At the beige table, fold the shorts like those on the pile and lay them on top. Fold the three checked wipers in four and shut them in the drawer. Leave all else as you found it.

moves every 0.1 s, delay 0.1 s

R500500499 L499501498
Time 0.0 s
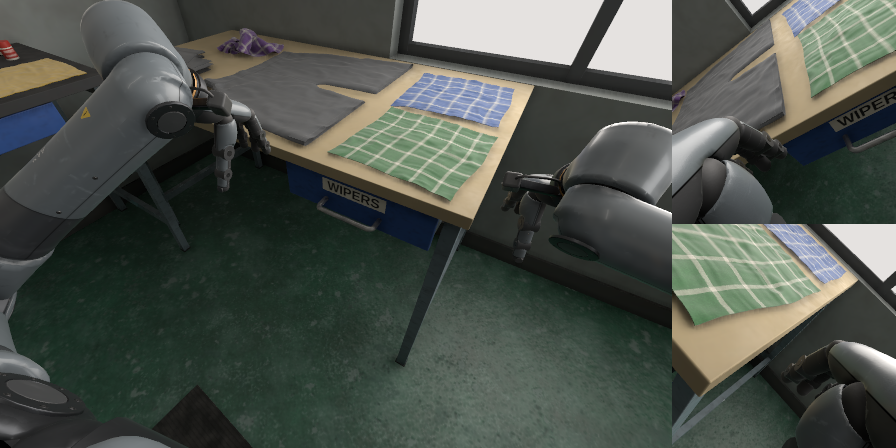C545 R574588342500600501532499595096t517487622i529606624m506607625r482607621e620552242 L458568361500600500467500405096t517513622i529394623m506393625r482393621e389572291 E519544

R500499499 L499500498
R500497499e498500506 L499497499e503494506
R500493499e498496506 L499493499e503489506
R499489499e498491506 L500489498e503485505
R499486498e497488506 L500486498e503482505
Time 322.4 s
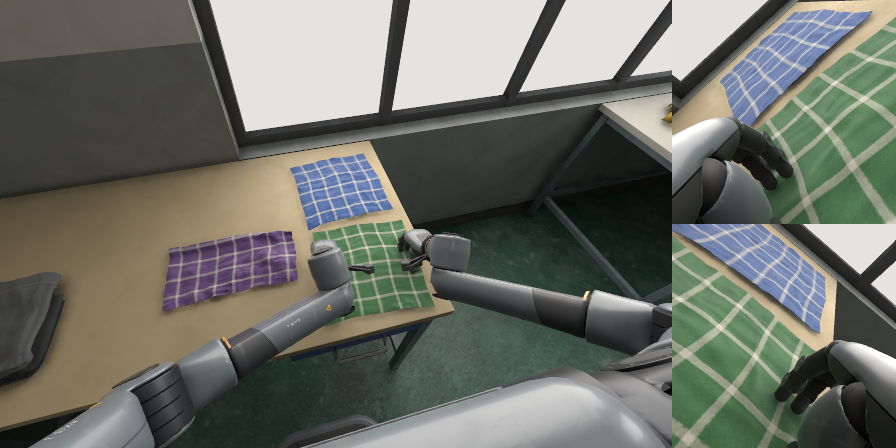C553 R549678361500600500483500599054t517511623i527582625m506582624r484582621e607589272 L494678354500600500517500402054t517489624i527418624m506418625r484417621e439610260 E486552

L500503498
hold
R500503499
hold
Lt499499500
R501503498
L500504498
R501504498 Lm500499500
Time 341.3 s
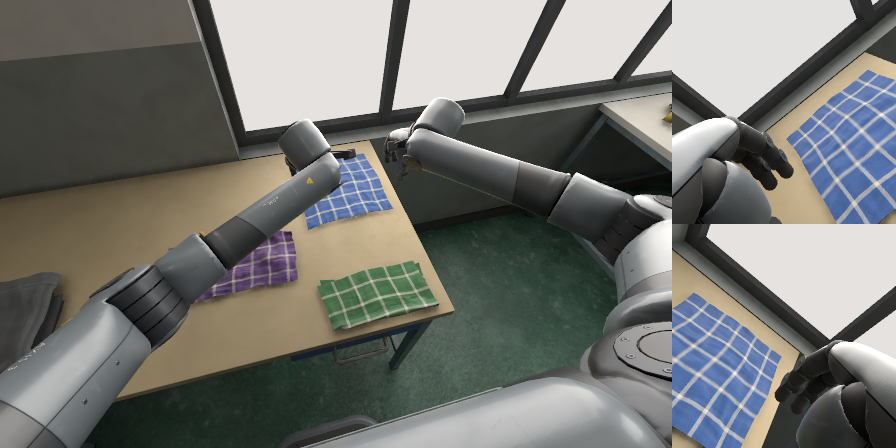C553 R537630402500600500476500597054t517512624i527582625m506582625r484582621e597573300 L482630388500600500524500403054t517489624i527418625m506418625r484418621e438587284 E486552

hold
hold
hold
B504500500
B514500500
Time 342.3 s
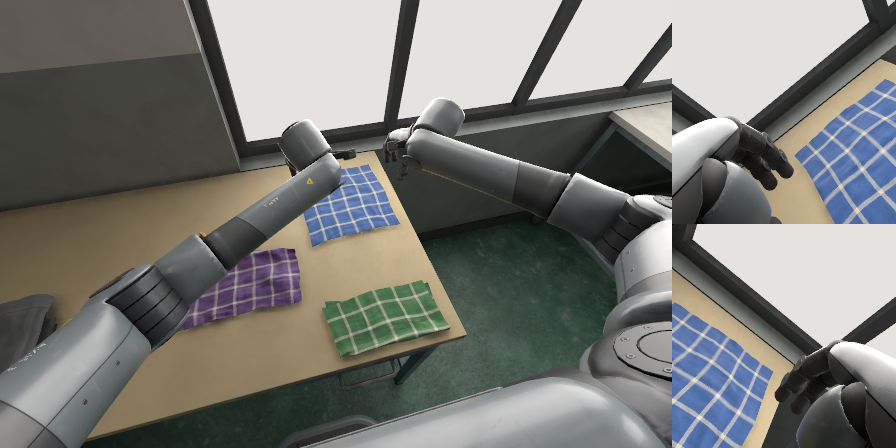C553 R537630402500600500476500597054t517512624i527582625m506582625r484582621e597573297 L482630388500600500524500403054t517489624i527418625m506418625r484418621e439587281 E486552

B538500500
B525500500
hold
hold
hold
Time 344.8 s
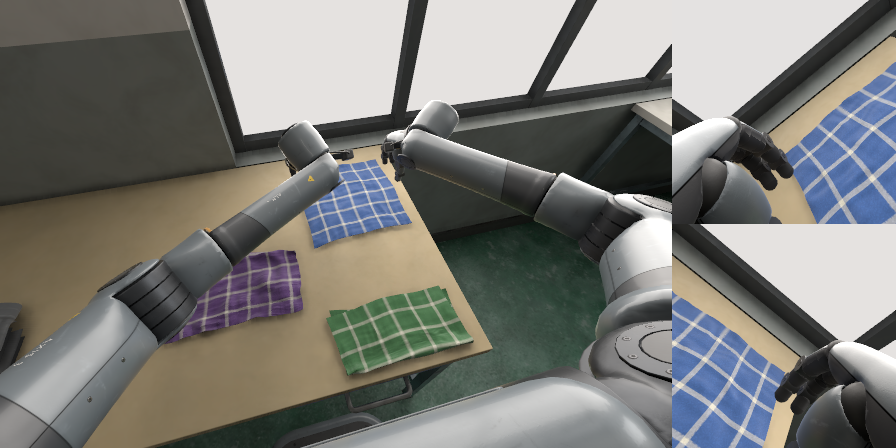C552 R536631406500600500476500597054t517512624i527582625m506582625r484582621e592573307 L481632393500600500524500403054t517489624i527418625m506418625r484418621e439585290 E486552

R500520500e500520500 L500519500e500520500
R500519499e500520500 L500519499e500520500
R499518499e500519500 L500519499e500520500
R499516499e501518500 L500516499e499519501
R500510500e501514501 L500511500e498516501
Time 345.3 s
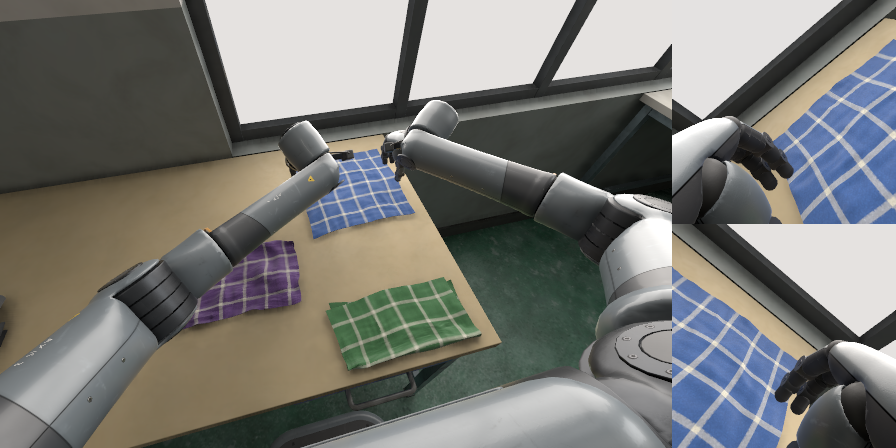C552 R536631406500600500476500597054t517512624i527582625m506582625r484582621e592573307 L481632393500600500524500403054t517489624i527418625m506418625r484418621e439585290 E486552

R500503500
hold
hold
hold
hold
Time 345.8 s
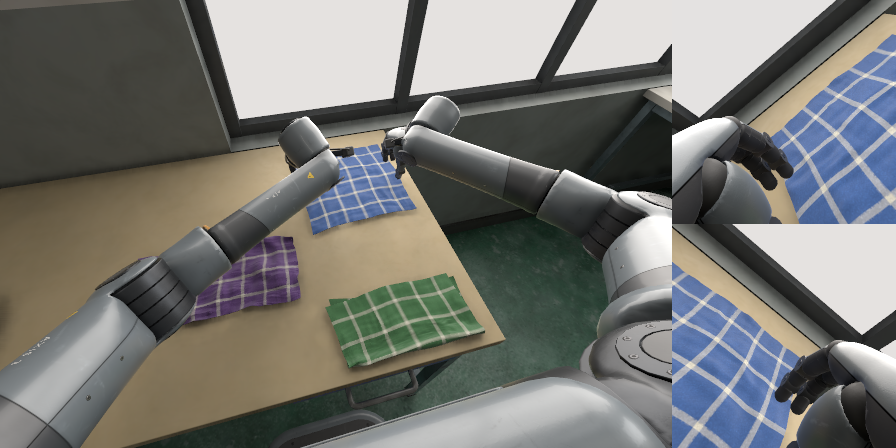C552 R536629407500600500476500597054t517512624i527582625m506582625r484582621e592573308 L481630393500600500524500403054t517489624i527418625m506418625r484418621e439585291 E486552

R499509507 L500508506
R499516514500499500500 L500514511500499500500
R499518517 L500517513500498500500
R499516515 L501516512
R499514510 L501513508500499500500e514489505
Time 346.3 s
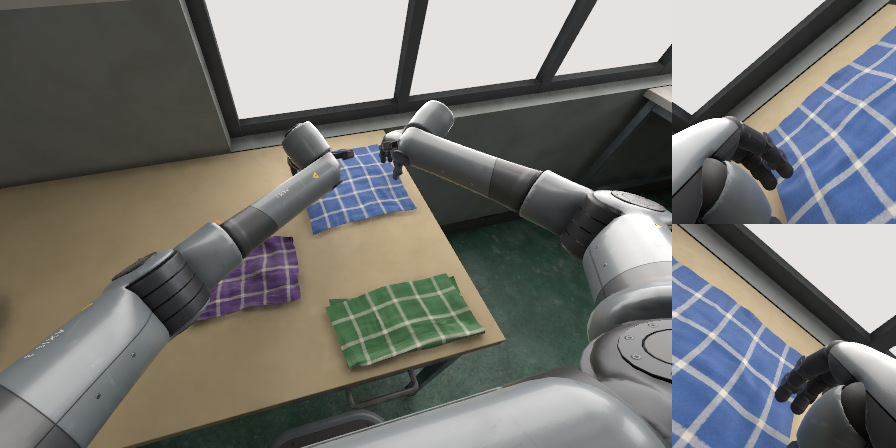C552 R536636412500600500475500597054t517512624i527582625m506582625r484582621e587575310 L481636397500600500525500403054t517489624i527418625m506418625r484418621e444583292 E486552

R499511506500499500500 L500511505500498500500e510490504
R499510503 L498510503e508494502
R499510502 L499509502e506497501
R500508502 L500508501e505497501
R499506500 L500506500e503498500
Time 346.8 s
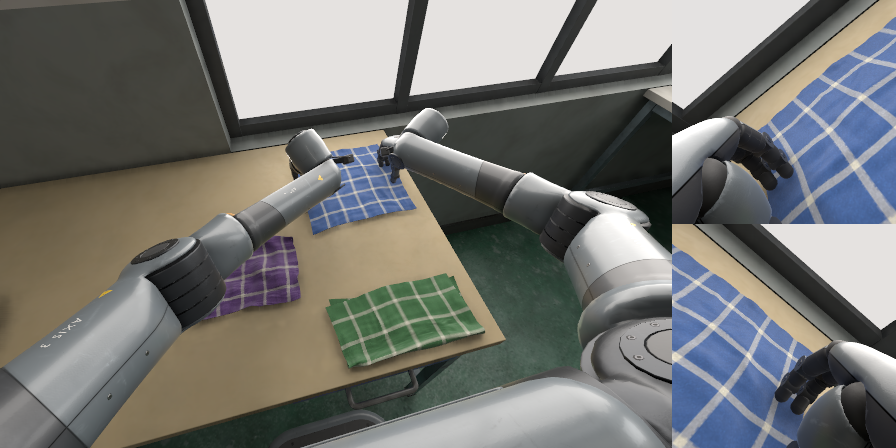C552 R536642415500600499474501597054t517512624i527582625m506582625r484582621e582578312 L481641400500600499527499404054t517489624i527418625m506418625r484418621e450579294 E486552

R499503500 L499504500
R500502499
hold
R500502500500500500500
L499501500500500500500
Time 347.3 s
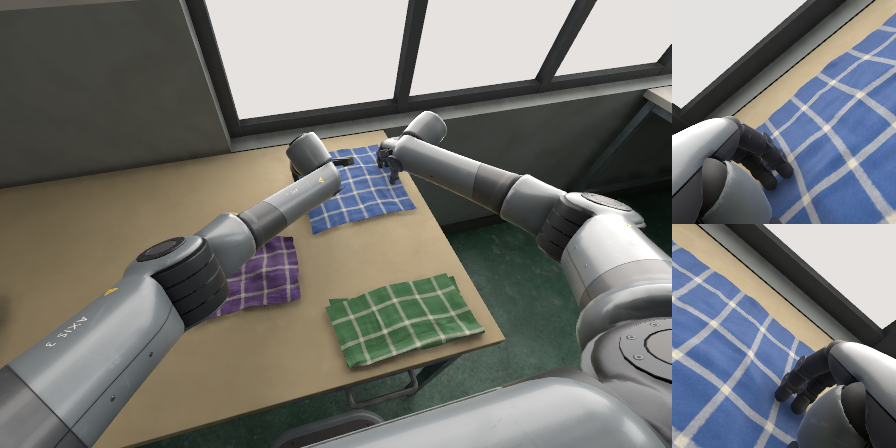C552 R535643415500600500474500597054t517512624i527582625m506582624r484582621e581578312 L481643400500600500527500404054t517489624i527418625m506418625r484418621e452578294 E486552

R500503499 L500503499
R500504499 L500504499
hold
L499504500
R500504500 Li500500499
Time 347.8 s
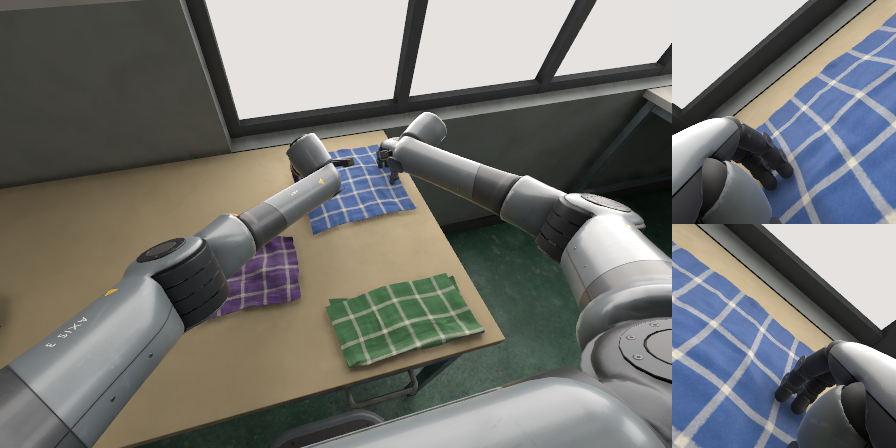C552 R535643416500600501474499597053t517512623i527582625m506582624r484582621e581579313 L481643400500600501527500404054t517488624i527418625m506418624r484418621e451578294 E486552

hold
Rt500502500i500498500m500499500r500498500 Lt500498500i500502500m500502500r500502500
Rt500505500r501494500 Lt500495500m500501500r501506500
Rt501509499i500496500m500498500 Lt500490499i500505500m500502500
Rt501509499i500496500 Lt501487499i500506500m500503500
Rt501509499i500495500m500497500r500497500 Lt501486498i499508499m500505499r500503499
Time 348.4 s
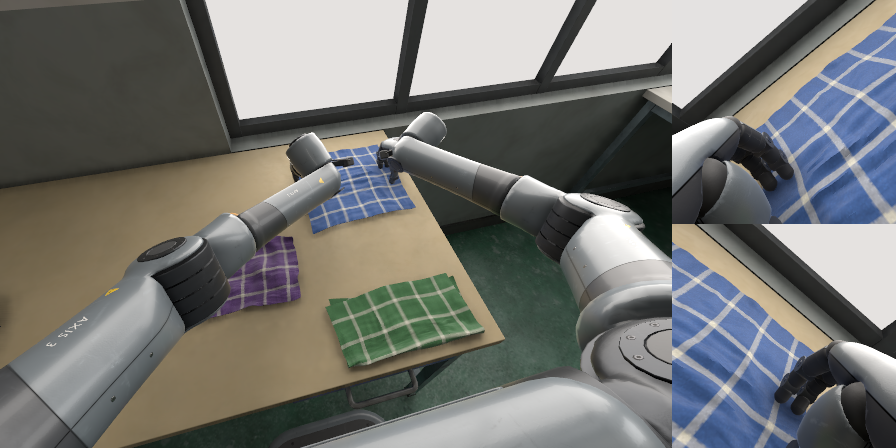C552 R535643416500600501474499597048t517516623i527580625m506581624r485577621e581579313 L481643400500600500527500404049t517485623i527420625m506419624r485423621e452578295 E486552

Rt500510499i499493499m500495500r500497500 Lt501489498i499508499m500506499r500504499
Rt500506500r500497500 Lt500495500i500505500m500505500r500505500
Rm500496500r500496500 L500503499t500500501r500504500
Ri500498500r500496500 Lt499504501i500500501m500501501r500501500
Rt500499501m500498501r500496500 Lt499507501i500498501m500499501r500498500
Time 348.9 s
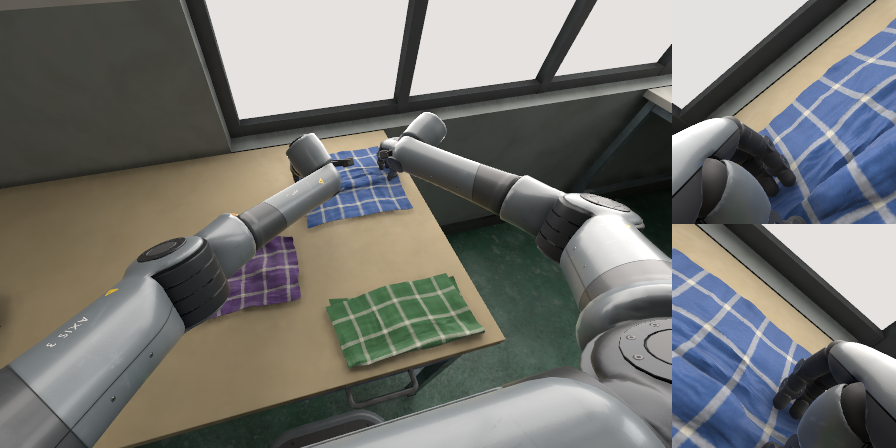C552 R535643416500600501474499597030t518527622i526573624m506575624r485572621e581579313 L481643401500600501527501404028t518472622i526428624m506426624r485429621e452578294 E486552

Rt499498501i500499501r500497500 Lt499509501i500497500r500496500
Rt499497501 Lt500508501i500496500m500498500
R501504499m500498500r500498500 Lr500498500
Rt500499500i500499500r500497500 Lt500505501i500497501
Rt500499500 Lt500505501m500499501
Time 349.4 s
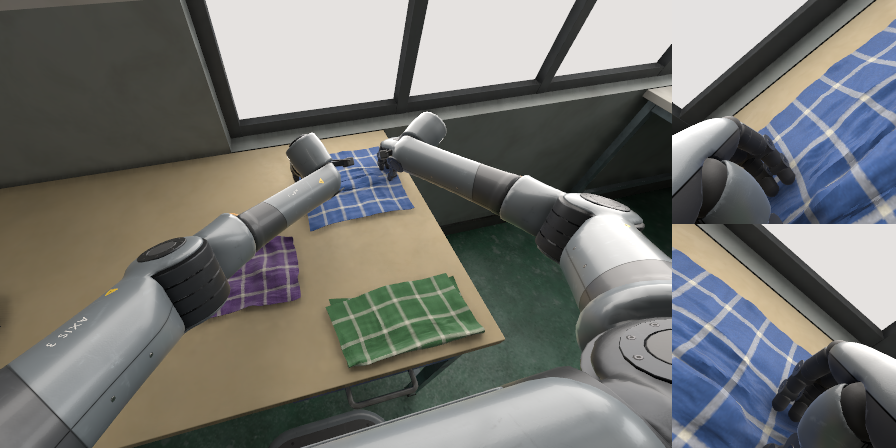C552 R535643416500600501474499597030t517526623i526572625m506573624r486568621e581579313 L481643400500600500527500404038t517480623i526425624m506425624r485425621e452578294 E486552

Rm500499500 Lm500499501
Lt500498500i500501500r500504500
Rt500497500i500501500m500500501r500503500 Lt501492499i500504499m500501500r501506500
Rt500495500m500501500r499506500 Lt501487498i499507499m500503499
Rm500502500r499507500 Lt501488498m500503499
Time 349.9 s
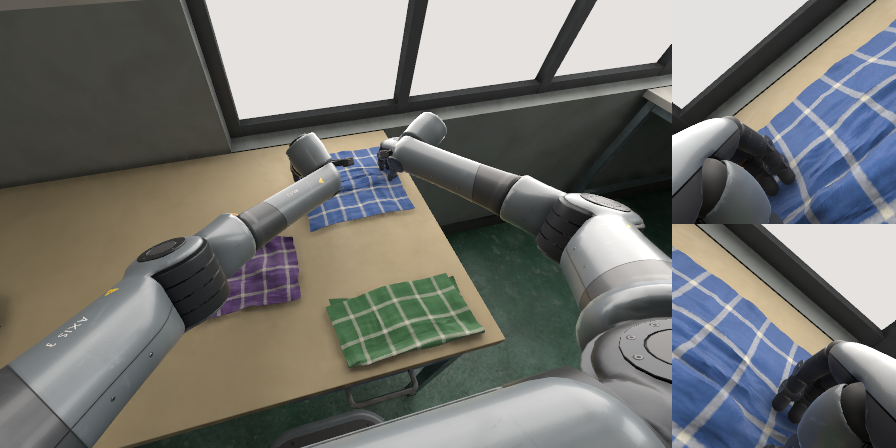C552 R535643416500600501474499597030t517525623i526571624m506571624r486567621e581579313 L481643400500600500527500404036t517479624i526427624m506425624r485429621e452578294 E486552

Rt500496500i500502500 Lt500493499m500503500r500502500
Lt500499500r500502500
Rt500501500i500500501r500496500 Li500502500m500502500r500503500
Rt500507499i500497500m500499500r501494500 Lr500503500
Rt501513498i500494499m500497500 Lt500502500i500501500
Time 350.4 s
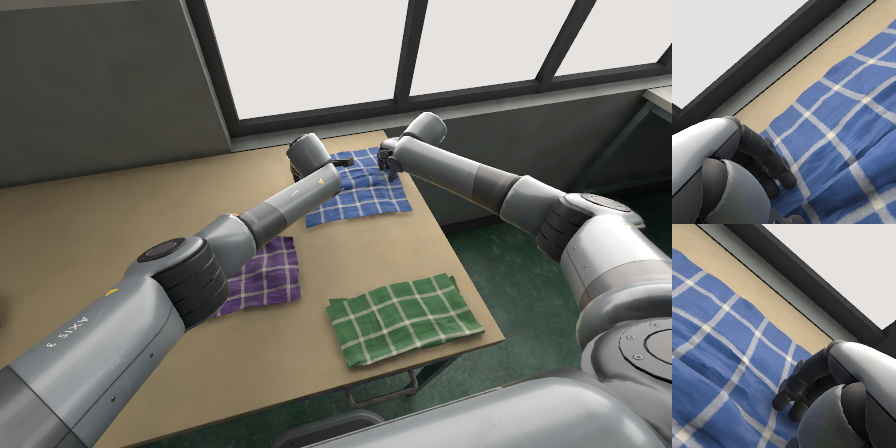C552 R535643416500600501474499597034t517522623i526572625m506573624r485571621e581579313 L481643401500600501527501404024t517471622i526431624m506429624r486433621e452578294 E486552

Rt501514497i499493498m500496499
Rt501515496i499491498m500495499r500498500 Lt500498500i500502500m500501500
Rt501510498m500496500r500498500 Lt500494499i500504499m500502500
Rt501510498i499493499m500495500r500497500 Lt501488497i499507498m500504499
Rt500506499m500496500r500497500 Lt501483495i499510498m500506499r500501500
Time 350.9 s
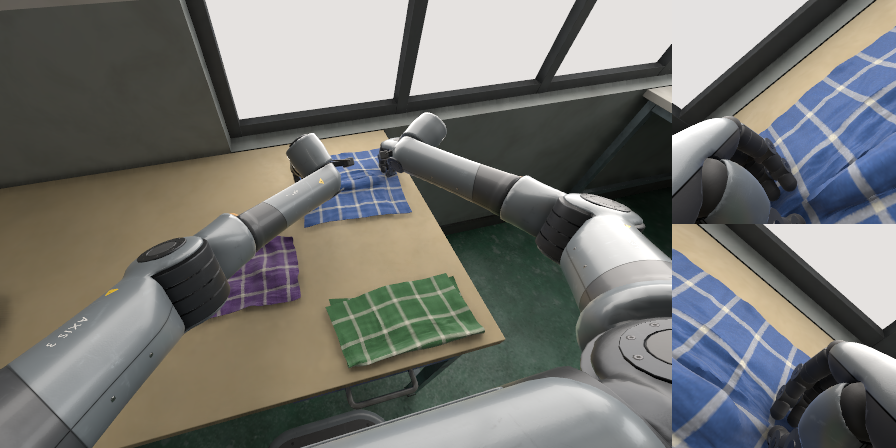C552 R535643416500600500474500597006t518541619i525561622m506566623r486566621e581579312 L481643400500600501527500404019t517468622i525434623m506431624r486435621e452578294 E486552

Rt500506498i500494499m500495500r500496500 Lt502482494i499511498m500506499r500502500
Rt500503499r500495500 Lt501487495i499509498m500505499r500503500
Rm500497500 Lt501490496i499509497m500505499r500504500
Rt500502500r500497500 Lt501491497r500504500
Rt501507498i500494499m500497500r500498500 Lt502489496i499510497m500504500
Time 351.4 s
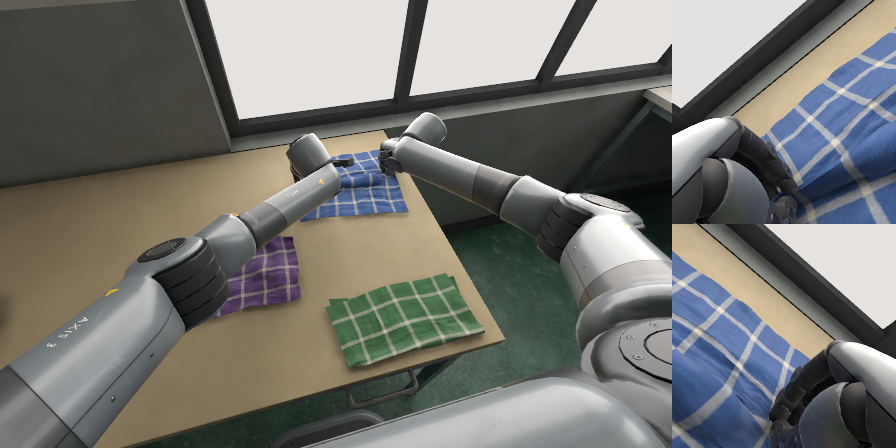C552 R535643415500600500474500597000t518545619i524557622m506560623r486560621e581579312 L481643400500600500527500404000t518455618i525441623m506439622r486439621e452578294 E486552

Rr500498500 Li499511497m500504500r500502500
Rt502512495i499491497m500495499r500498500 Lt502488495i499512496m500504499r500502500
Ri499490497m500495499r500497500 Lt502487495i499513496m500504499r500503500
Rt502512495i499489496 Lt502487494i499514495m500504499
Rm500496499r500498500 Lt502486494m500505499r500502500
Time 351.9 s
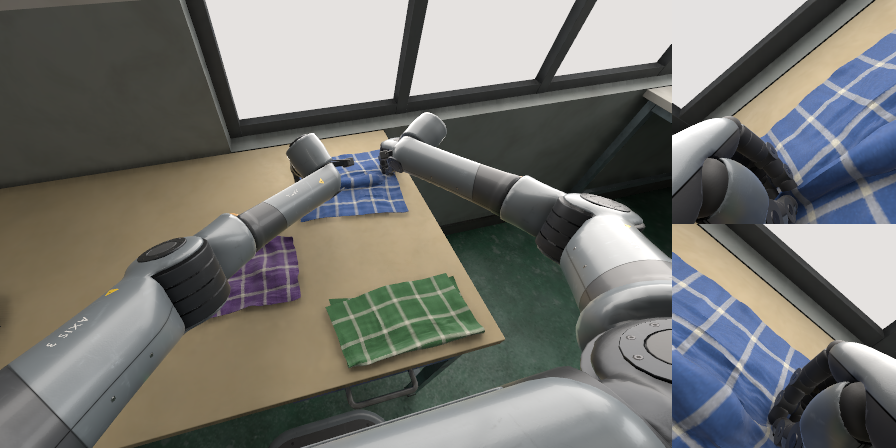C552 R535643416500600500474500597000t517548618i524556623m506556623r487556621e581579313 L481643400500600500527500404000t518454619i525440624m506441623r486443621e452578294 E486552

Rt503513494i499488495m500496498r500498500 Li499515495
Rm500495498r500498500 Lr500501500
Rt503514493i499487495 Lt502485493m500505498r500501500
Lt502484493i499515494r500502500
Lm500505498
Rr500499500
Li499516494m500506498
hold
Lt502484492
Lt502483492
hold
R501501500 L499502500e496498501
R501498500 L499498500i499517494r500501500e492497502
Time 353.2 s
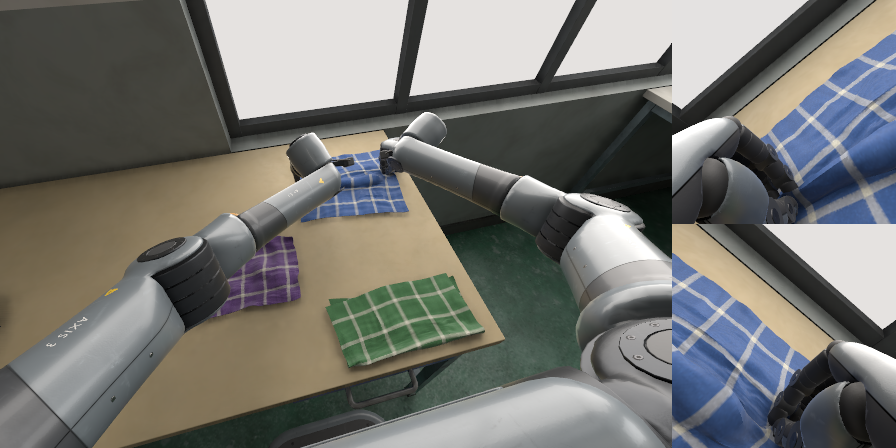C552 R535643416500600500474500597000t517548619i524556623m506555623r487553621e581579313 L481643400500600500527500404000t518454620i525441624m506443624r487446621e452578294 E486552

R500493500 L499494500e489496503
R500487500 L500489499m500506497e489495503
R500482498 L500483498e486495503
R500477496502500500500 L501478496501501500500m500506497e481498502
R501481496i499487495m500496499 L500481496502501501500e483500500
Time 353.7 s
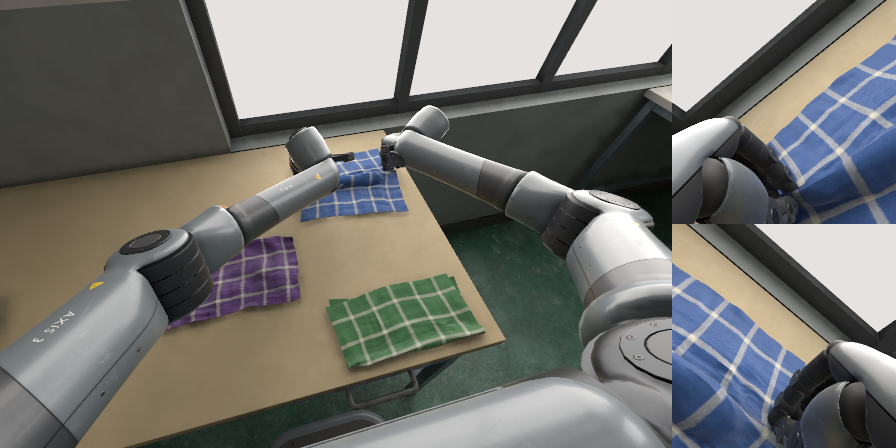C552 R535639415500600500474500597000t516550618i524555623m506554622r487553621e583577312 L481638400500600500527500404000t518454620i525441625m506443624r487447621e446576295 E486552

R500491497 L499490498
R500498499t500492505i500498501m500499502r500495500
Ri500497501m500498502r500499500
Rt500494504i500496500
Rt501503499i499493497m500497498
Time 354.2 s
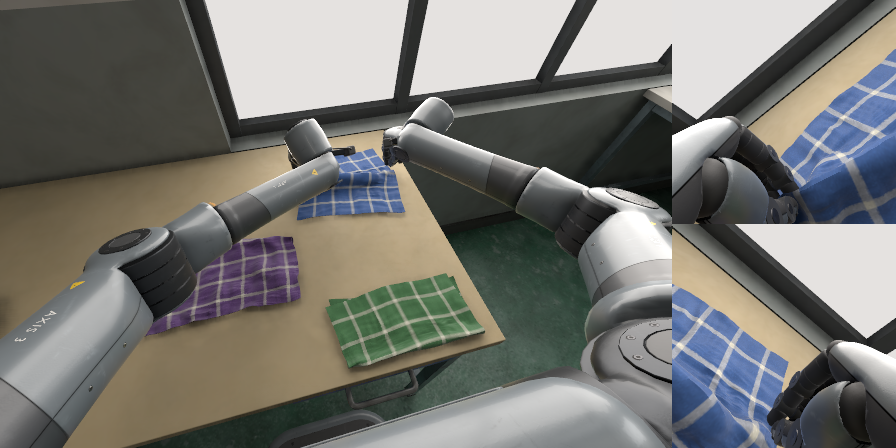C552 R536634414500600501475499597000t517546621i524556625m506553625r487550621e586575311 L481633399499600502526502404000t518454620i525441625m506443624r487447621e442576296 E486552

Rt501501500i500496498m500498499
Ri500496499 L500500499
hold
hold
Rt500500499
Ri500497498
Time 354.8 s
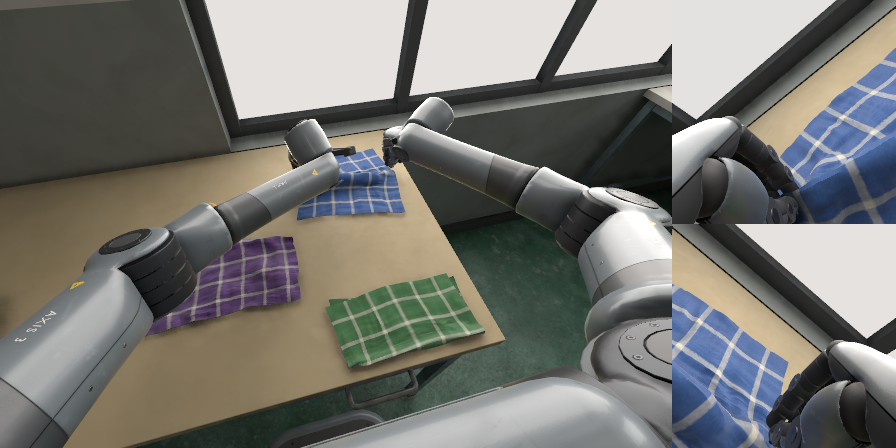C552 R536634414500600501474499597000t517544623i524554625m506552625r487552621e586575311 L481634399499600502526502404000t518454620i525441625m506443624r487447621e442576296 E486552

R499499499t500498500i500499499m500501499r500502500
R498500499t500496501i500501500m500503500r500503500 L500500500
R498500498t500488501i501509500m500509500r499510500 L500501500
R498500498500501500500t500493501i500504500m500504500r500504500
R498500499t500491500i501507500m500507500r499507500 L500501499
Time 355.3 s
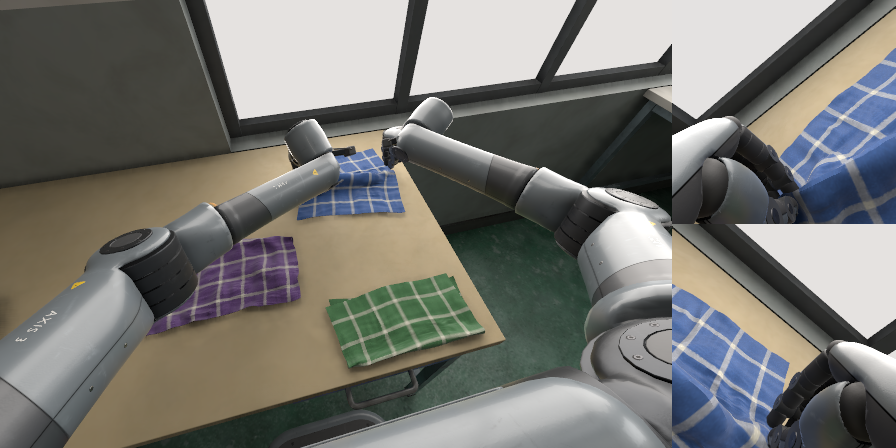C552 R535634414500600501474499597001t516539623i524556625m506555624r487556621e586575311 L481634399499600502526502404000t518454620i525441625m506443624r487447621e442576296 E486552

R498500499t500497500i500502500m500503500r500503500 L500501500
R498500498499500500500t500493500i501507500m500508500r499508500 L499501500
R498500498t500498500i500502500m500503500r500503500
R497500498t500493500i501507500m500507500r499507500 L500501500
R497501498500501500500t500497500i500502500m500503500r500502500 L500501500
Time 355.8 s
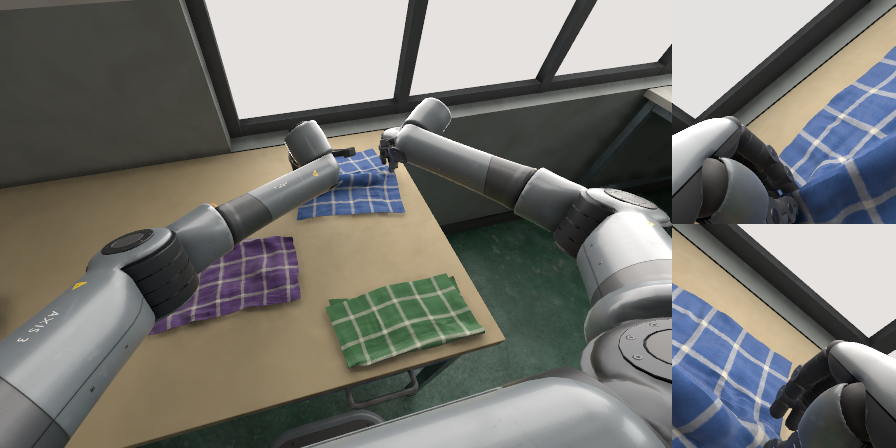C552 R534634413500600501475499597019t516529623i525565625m506564624r486565621e586576311 L481634399499600502526502404000t518454620i525441625m506443624r487447621e442576296 E486552

R498501498t500492500i501507500m500507500r499507500 L500501500499500500500
R498501498t500497500i500502500m500502500r500502500
R497502499t500493500i501507500m500507500r499507500 L500501499
R497503498t500498500i500502500m500502500r500502500 L500501499
R497504498t501493500i501507500m500507500r499507500
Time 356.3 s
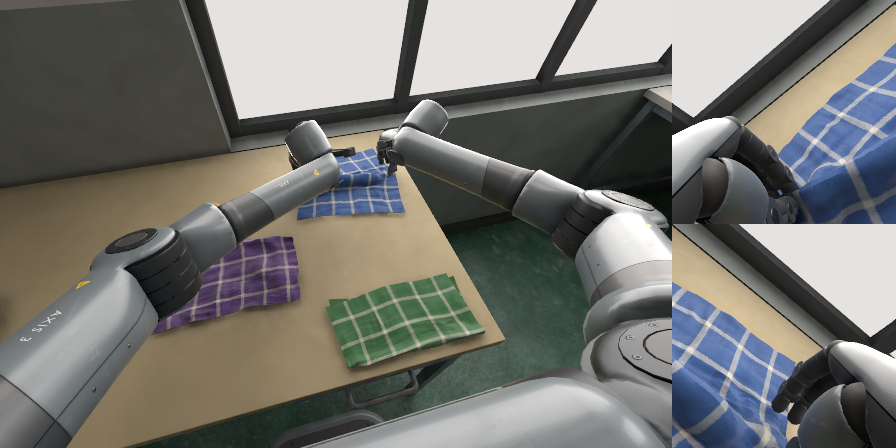C552 R533635412500600500476500597033t516522623i526571625m506571624r485572621e585576311 L481635399499600501526501404000t518454620i525441625m506443624r487447621e443576296 E486552

R497505498t501498500i500502500m500502500r500502500 L500501500
R497506498t500493500i501507500m500507500r499507500
R498506498t500494501i501506500m500506500r499506500 L500501500
R499506499 L499501500500499499500
R499506500
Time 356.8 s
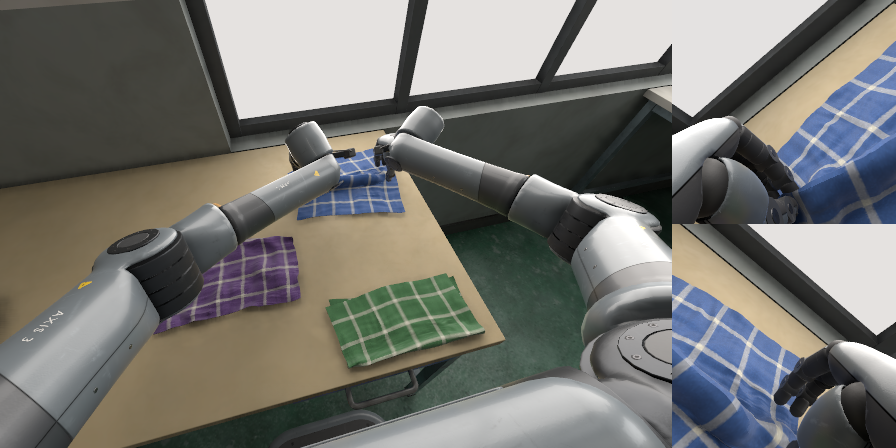C552 R532638411500600500476500597050t517514623i527580625m506580625r484580621e584578311 L481636399499600501526501404000t518454620i525441625m506443624r487447621e444576296 E486552

R500506500t500499500
R500506499 L500501500
R500506499
R500506500 L500501500
R500505500
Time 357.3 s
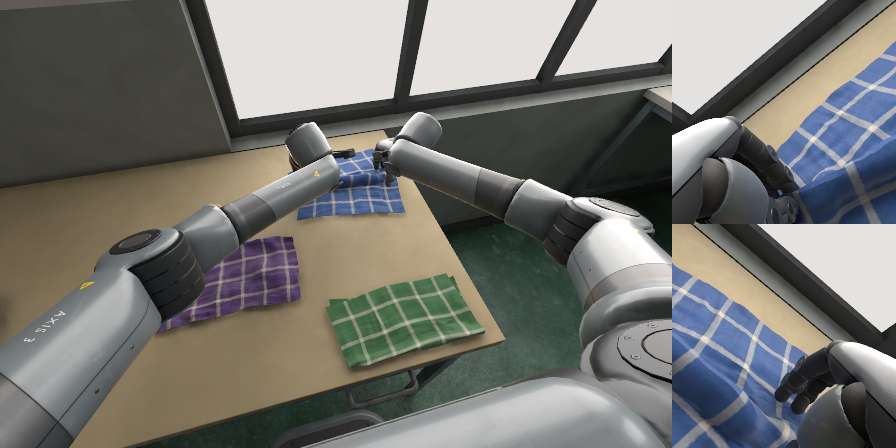C552 R532641411500600500476500597054t517512624i527582625m506582624r484582621e584579311 L481636399500600501527500404000t518454620i525441625m506443624r487447621e444576296 E486552

R499504499 L499501499
R499503499
hold
hold
L500500501499500500500
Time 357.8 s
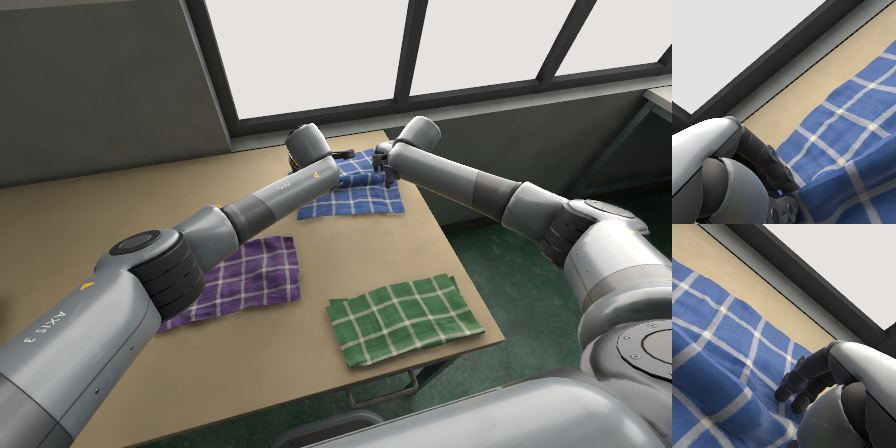C552 R532643412500600501476499597054t517511624i527582625m506582624r484582621e583580311 L481637399500600501527501404000t518454620i525441625m506443624r487447621e444577296 E486552

hold
hold
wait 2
L500499500
L500498500
Rt500500499
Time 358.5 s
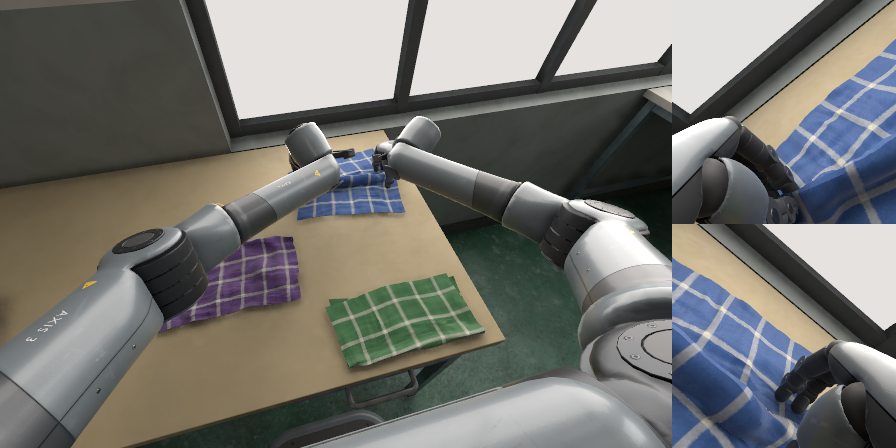C552 R532643412500600501476499597054t517511624i527582625m506582624r484582621e583580311 L481637400500600500527500404000t518454620i525441625m506443624r487447621e445576296 E486552

hold
Rm500500501
hold
Rt500500501
R500503500
hold
R500503499
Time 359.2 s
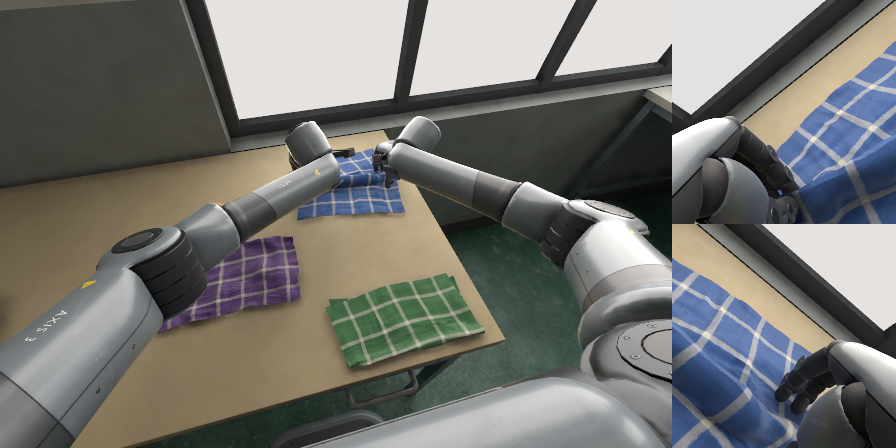C552 R532643412500600501476499597054t517511624i527582625m506581625r484582621e583580311 L481636400500600500527500404000t518454620i525441625m506443624r487447621e445576296 E486552

hold
Rm500501500
hold
Rt500502500i500499500m500499500r500496500
Rt500508500i500496500m500497500r501494500
Rt501514498i499492499m500496499
Rt501515498i499492499m500495499r500496500
Rt501514497i499491499m500493499r500495500
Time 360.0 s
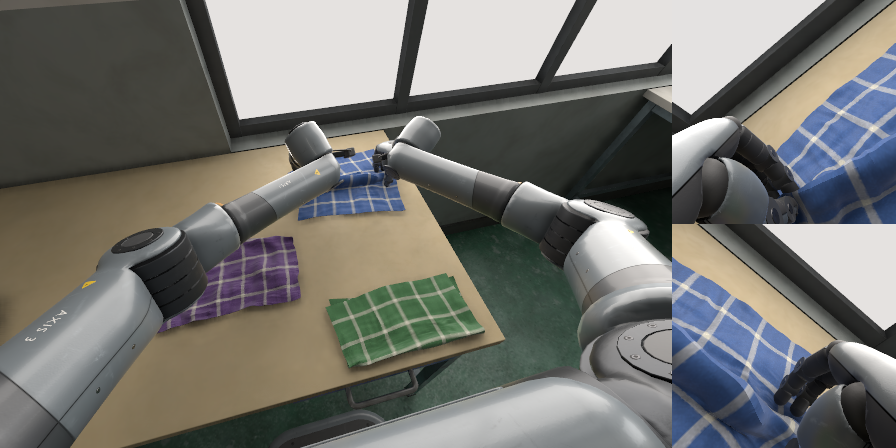C552 R532643412500600501476499597041t517520623i526577624m506578624r485577621e583580311 L481636400500600500527500404000t518454620i525441625m506443624r487447621e445576296 E486552

Rt500506499i500494500m500494500r501494500
Rt500500501r501494500
Ri500499500r500496500
Rt500496501i500501500r500499500
Rt500493501i500503501m500502501r500504500
Rt499491501i500505501m500504501r499506500
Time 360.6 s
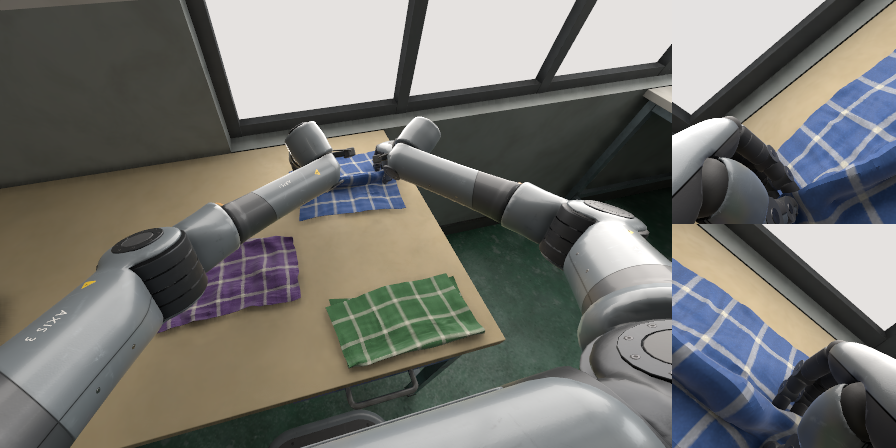C552 R532643412500600501476499597027t517528622i526570624m506572624r485569621e583580311 L481636400500600500527500404000t518454620i525441625m506443624r487447621e445576296 E486552

Rt499492501
Rt500494500i500504500
Rt500495500i500503500m500502500
Ri500503500
Rt500501500i500499500m500499500r500498500
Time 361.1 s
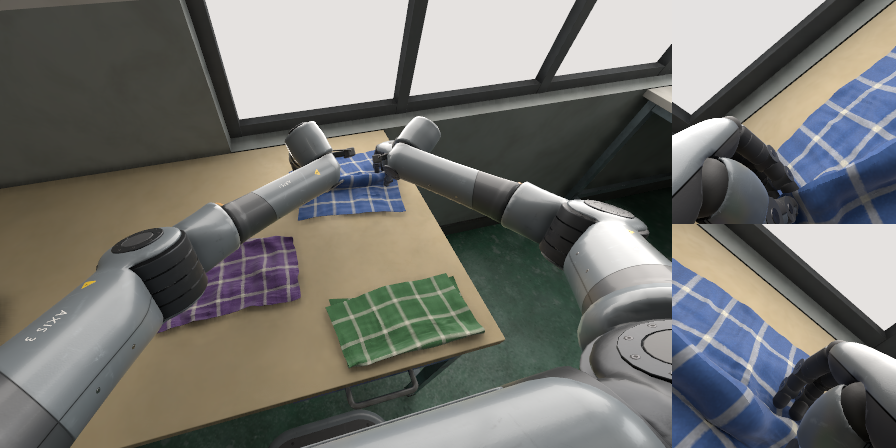C552 R532643412500600501476499597040t517518623i526575624m506575624r485575621e583580311 L481636400500600500527500404000t518454620i525441625m506443624r487447621e445576296 E486552

Rt500506500i500497500r500495500
Rt501513498i499494499m500497499
Rt501519496i499490498m500496499
Rt502518496i499490498m500495499r500498500
Rm500495500r500497500
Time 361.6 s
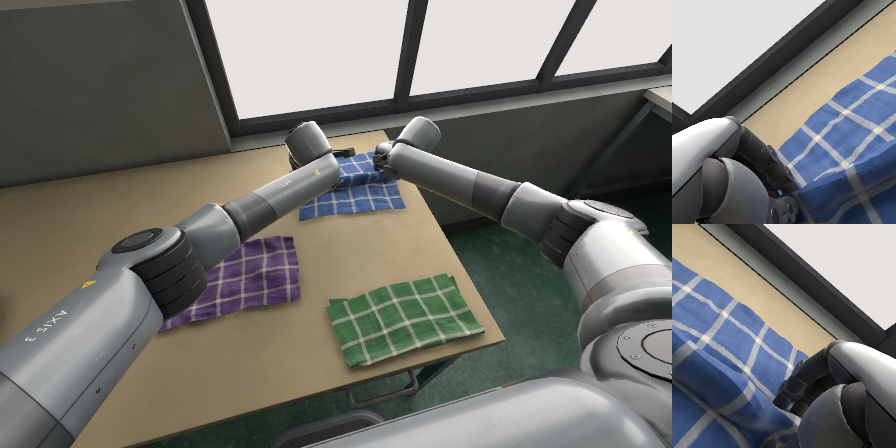C552 R532643412500600501476499597020t518532621i525567623m506571623r485570621e583580311 L481636400500600500527500404000t518454620i525441625m506443624r487447621e445576296 E486552

Rt501507499i500494500m500495500r500496500
Rt500502500i500497500r500496500
Rt499501500i500497500m500497500r500495500
Rt499500501m500497501r500495500
Rt500501500i500498500
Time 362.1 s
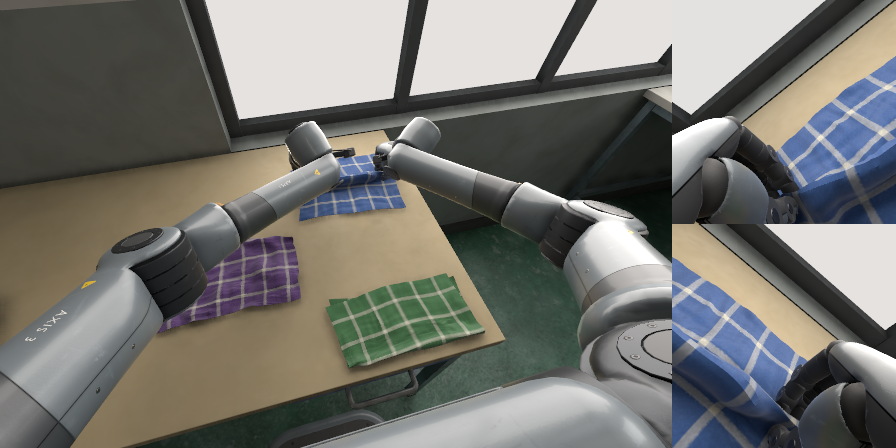C552 R532643412500600501476499597005t518541619i525560623m506565623r486564621e583580311 L481636400500600500527500404000t518454620i525441625m506443624r487447621e445576296 E486552

Rt500502500i500498500m500498500r500497500
Rt500505499i500496500m500497500r500497500
Rt500505499i500496499m500497500
Rt501508497i500494498m500496499r500498500
Rt501510496i499492497m500496499r500498500
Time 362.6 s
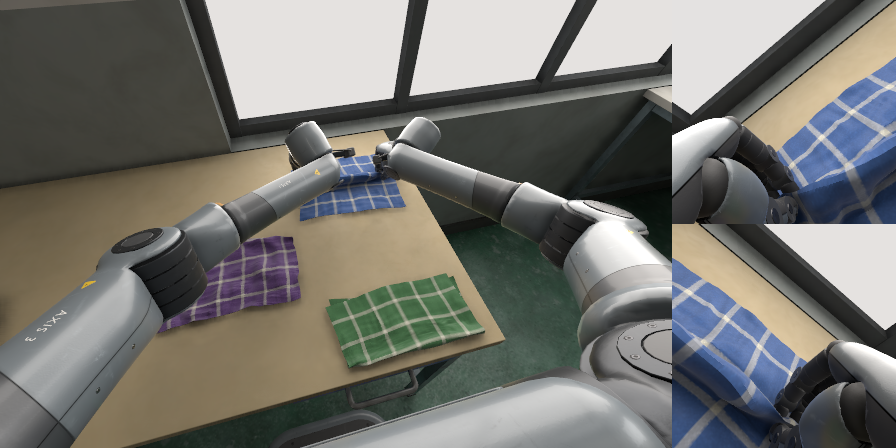C552 R532643412500600501476499597000t518543620i525558623m506560623r486559621e583580311 L481636400500600500527500404000t518454620i525441625m506443624r487447621e445576296 E486552

Rt502512495i499491497m500496499r500498500
Rt502514494i499489496m500496499
Rt502515494m500496499r500498500
Ri499488496m500496499
Rt503515493m500495498r500498500
Rt503515493i499487495
R500502500t503516493i499486495m500494498
Rr500499500
hold
Rt503517492i499486495m500494498r500498500
hold
Rt503518492
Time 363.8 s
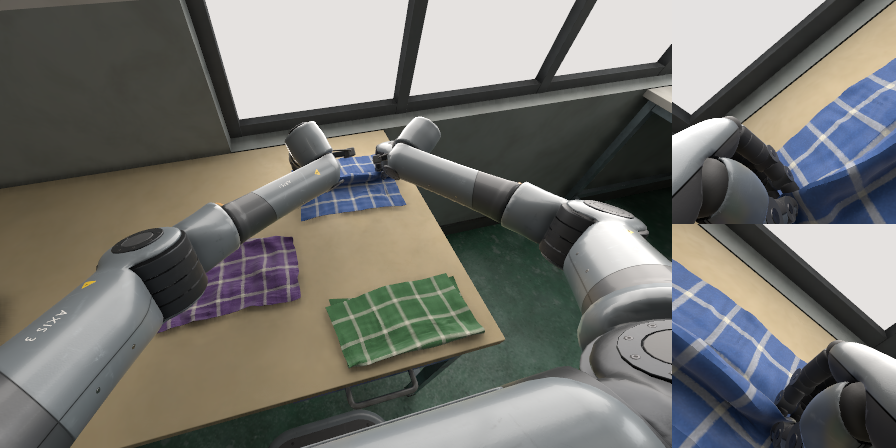C552 R532643412500600501476499597000t517545620i524557624m506557624r487553621e583580311 L481636400500600500527500404000t518454620i525441625m506443624r487447621e445576296 E486552

Ri499485494m500493497
hold
Rr500499500
hold
R500499500
R501495500 L499499500500501500500
R500490500 L500497500
R500486499 L500495499
R500485499 L500493498500501500500
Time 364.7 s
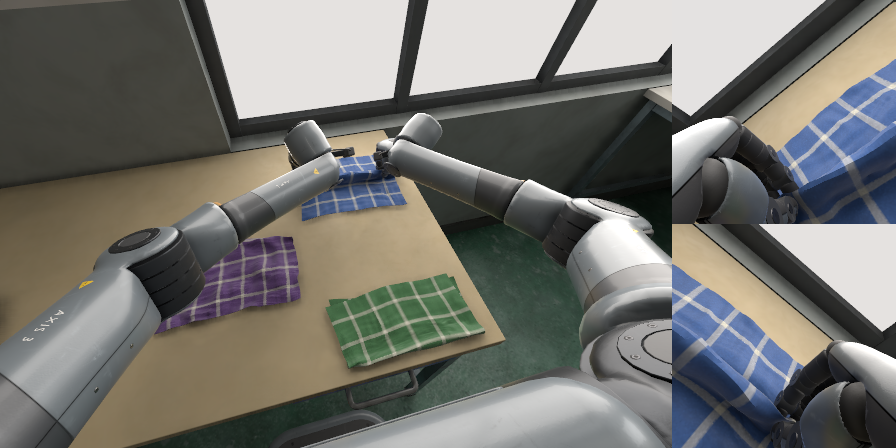C552 R532640411500600501476499597000t516545621i524557624m506557624r487552621e584579310 L481636399500600500526500404000t518454620i525441625m506443624r487447621e444576296 E486552

R501484499 L499492498
R500481498 L500489497501501500500
R501477496501500500500 L501484496502501500500
R502474494502500500500 L501479493503501501500
R502472491502500501500e515488495 L502475491
